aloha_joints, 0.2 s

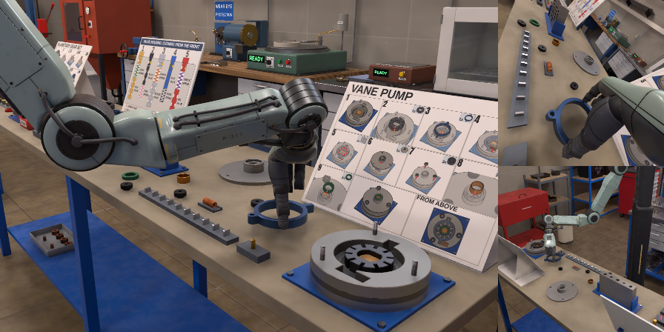R joints -22 25 76 36 -91 -74, 550 322 50, 0 0 -100, -16 99 0, 70, tips 19 -5 149, 20 116 150, 8 53 80, -14 49 72. Torso joints 693. Base. Camera 622 -575 430, -14 94 -31, 99 15 0
[-0.379, 0.434, 1.320, 0.630, -1.587, -1.289, 0.60, 0.019, -0.005, 0.149, 0.020, 0.116, 0.150, 0.008, 0.053, 0.080, -0.014, 0.049, 0.072, 0.693, 0.000, 0.000, 0.000]

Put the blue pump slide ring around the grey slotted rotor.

[-0.358, 0.381, 1.447, 0.600, -1.569, -1.137, 0.47, 0.020, 0.016, 0.151, 0.020, 0.095, 0.152, 0.008, 0.053, 0.077, -0.014, 0.049, 0.070, 0.693, 0.000, 0.000, 0.000]
